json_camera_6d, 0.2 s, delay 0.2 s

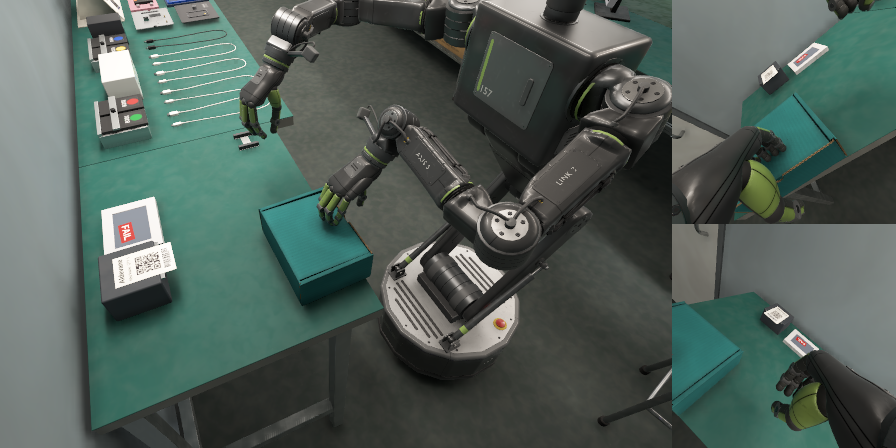R -158 -217 914, 7 74 67, -79 45 -42, 14, tips 15 33 125, 21 61 125, 4 61 125, -12 62 122, -27 64 109. L 16 -37 888, -3 67 74, 89 -32 33, 72, tips 15 -4 124, 21 -90 125, 4 -92 124, -13 -89 121, -27 -88 110. Base. Camera 727, 1 -67 -75
{"right": {"position": [-0.158, -0.217, 0.914], "rotation": [0.608, 0.500, -0.616, -0.791, 0.448, -0.416], "gripper": 0.014, "thumb": [0.015, 0.033, 0.125], "index": [0.021, 0.061, 0.125], "middle": [0.004, 0.061, 0.125], "ring": [-0.012, 0.062, 0.122], "little": [-0.027, 0.064, 0.109]}, "left": {"position": [0.016, -0.037, 0.888], "rotation": [-0.462, -0.666, 0.585, 0.886, -0.323, 0.332], "gripper": 0.072, "thumb": [0.015, -0.004, 0.124], "index": [0.021, -0.090, 0.125], "middle": [0.004, -0.092, 0.124], "ring": [-0.013, -0.089, 0.121], "little": [-0.027, -0.088, 0.110]}, "base": [0.000, 0.000, 0.000]}

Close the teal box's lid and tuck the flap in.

{"right": {"position": [-0.160, -0.216, 0.914], "rotation": [0.608, 0.500, -0.617, -0.791, 0.449, -0.416], "gripper": 0.014, "thumb": [0.015, 0.032, 0.124], "index": [0.021, 0.062, 0.125], "middle": [0.004, 0.061, 0.125], "ring": [-0.012, 0.062, 0.122], "little": [-0.027, 0.064, 0.109]}, "left": {"position": [0.012, -0.054, 0.862], "rotation": [-0.462, -0.662, 0.591, 0.887, -0.325, 0.329], "gripper": 0.044, "thumb": [0.015, -0.017, 0.124], "index": [0.021, -0.076, 0.125], "middle": [0.004, -0.079, 0.125], "ring": [-0.013, -0.075, 0.121], "little": [-0.027, -0.077, 0.109]}, "base": [0.000, 0.000, 0.000]}
